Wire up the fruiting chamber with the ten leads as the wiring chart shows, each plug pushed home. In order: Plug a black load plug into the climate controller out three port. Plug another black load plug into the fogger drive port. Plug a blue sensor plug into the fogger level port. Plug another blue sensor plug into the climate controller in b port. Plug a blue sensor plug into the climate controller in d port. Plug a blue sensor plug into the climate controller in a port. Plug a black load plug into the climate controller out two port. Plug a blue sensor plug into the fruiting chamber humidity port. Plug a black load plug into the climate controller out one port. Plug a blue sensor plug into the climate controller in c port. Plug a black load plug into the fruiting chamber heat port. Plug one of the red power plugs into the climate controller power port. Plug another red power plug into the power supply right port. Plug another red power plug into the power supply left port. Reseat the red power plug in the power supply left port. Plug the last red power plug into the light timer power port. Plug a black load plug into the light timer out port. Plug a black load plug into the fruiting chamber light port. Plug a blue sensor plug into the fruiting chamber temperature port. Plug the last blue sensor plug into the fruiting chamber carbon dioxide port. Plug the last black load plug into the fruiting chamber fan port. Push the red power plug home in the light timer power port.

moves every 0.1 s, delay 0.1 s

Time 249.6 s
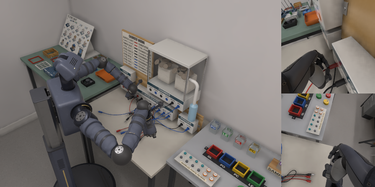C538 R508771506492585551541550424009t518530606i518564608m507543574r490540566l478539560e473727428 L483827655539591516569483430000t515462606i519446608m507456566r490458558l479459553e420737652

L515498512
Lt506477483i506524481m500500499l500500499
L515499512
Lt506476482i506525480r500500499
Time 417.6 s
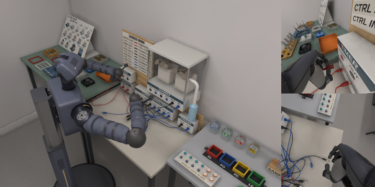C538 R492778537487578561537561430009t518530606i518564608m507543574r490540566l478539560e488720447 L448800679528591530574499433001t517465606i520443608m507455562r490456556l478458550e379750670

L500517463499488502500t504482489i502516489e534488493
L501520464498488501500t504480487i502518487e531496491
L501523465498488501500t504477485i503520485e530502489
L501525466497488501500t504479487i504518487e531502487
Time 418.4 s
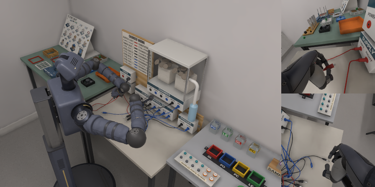C538 R492778537487578561537561430009t518530606i518564608m507543574r490540566l478539560e488720447 L449819649513594533593500464001t519465605i519443607m507455562r490456556l478458550e406747661

L500528486499494500500t504474481i506523481e519501487
L499525491499495500500e515502489
L499520495499497500500e508505493
L499515497499498500500i506523482
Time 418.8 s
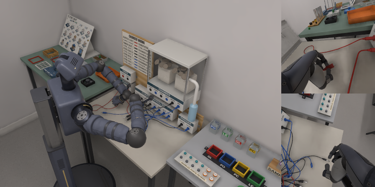C538 R492778537487578561537561430009t518530606i518564608m507543574r490540566l478539560e488720447 L449830642509594533596500473001t519465605i519443607m507455562r490456556l478458550e415748655

L499510498t502483490i504516490
Lt500496498i501505498
Lt500501500i500499500
L500500500t500503500i500498500
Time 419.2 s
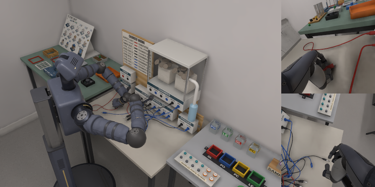C538 R492778537487578561537561430009t518530606i518564608m507543574r490540566l478539560e488720447 L449836641508594533597500476001t519465606i518443608m507455562r490456556l478458550e416750654

Lt500504500i500498499
Lt500505500i500496499m500500501r500501501l500500501
Lt499504500i499495499m500501506r500502503l501502503
Li499497500m500502507r500504505l500501504
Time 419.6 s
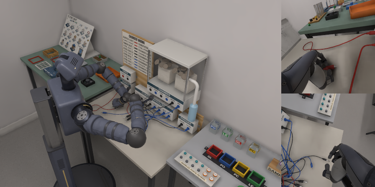C538 R492778537487578561537561430009t518530606i518564608m507543574r490540566l478539560e488720447 L449836641508594532597500476007t519469606i518439607m507455562r490457556l478458550e416750654

Lt499500500m500501508r500502506l501502506
Lm500500507r500501507
Lt499497499i500502499l501501505
Lt500494498i501506498m500500499r500499500l501500501
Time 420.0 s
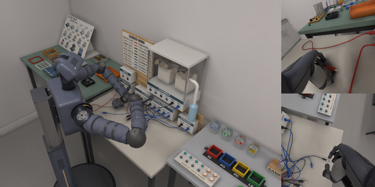C538 R492778537487578561537561430009t518530606i518564608m507543574r490540566l478539560e488720447 L449836641508594532597500476010t518471606i518436607m507457571r490460563l478460556e416750654

Lt500492498i501508497m500500497r500500497l501500498
Lt501495498i501505498r500500497
Lt500498500i500502500m500500497r500500497
Li500500501m500500497r500500497l500500498
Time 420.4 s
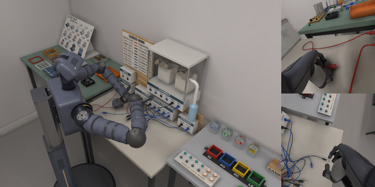C538 R492778537487578561537561430009t518530606i518564608m507543574r490540566l478539560e488720447 L449836641508594532597500476001t518465604i519442605m507457570r490460562l479461556e416750654

Lt500500501m500500497l500500498
Lt500500501i500500501m500500497r500499498l500499498
Lm500499499
Lm500500501r500499501l500499501
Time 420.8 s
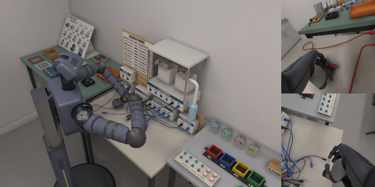C538 R492778537487578561537561430009t518530606i518564608m507543574r490540566l478539560e488720447 L449836641508594532597500476001t518465605i519442606m507457567r490460560l479461554e416750654

Lm500500503r500500502l500500502
Lt500503500i500498500m500500503r500500503l500501503
L500497500t500500501i500501500m500500503
L500492500t500503500i499496500r500500502
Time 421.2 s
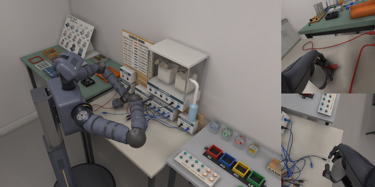C538 R492778537487578561537561430009t518530606i518564608m507543574r490540566l478539560e488720447 L449836641508594532597500476002t518465606i519441607m507456568r490459561l479460555e416750654

L500491502503504499500t500500501i500501500m500500502l500500501
L501493504508511498500t500498500r500500501
L502497506510515496500t500503500i500497500m499500502r500500502l500500502
L503500507510516496500t500503500m499500502
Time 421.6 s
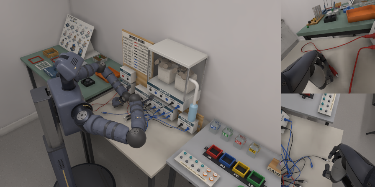C538 R492778537487578561537561430009t518530606i518564608m507543574r490540566l478539560e488720447 L449833642512592537595500468004t518467607i518440607m507456571r490459563l478460557e416748654

L502504505507511497500m500500502r500500502
L501507502m500500502l501500501
L500508500500501500500r500501501
L500508500i499500501
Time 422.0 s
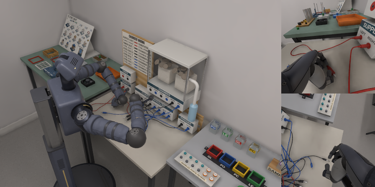C538 R492778537487578561537561430009t518530606i518564608m507543574r490540566l478539560e488720447 L450834644523587543589500454008t518469606i518436607m506456573r490459565l478461559e417748653

L500508501
Lt499501501i499499502
hold
Li499498502
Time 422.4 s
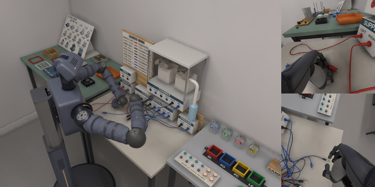C538 R492778537487578561537561430009t518530606i518564608m507543574r490540566l478539560e488720447 L450836644523588543588500453008t518470606i518437607m506457574r490460566l479461559e417749653

hold
Li499498503
Li499498503
L500500500
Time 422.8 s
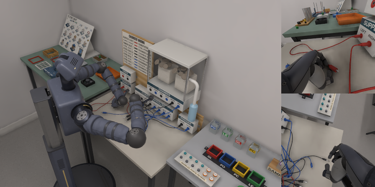C538 R492778537487578561537561430009t518530606i518564608m507543574r490540566l478539560e488720447 L450836644523587543588500453009t517470607i518437607m506457574r490460566l479461559e417749653

L500498500i499497503
L499491501500502500500
L498482500500504500500
L495480499500508499500i500500499
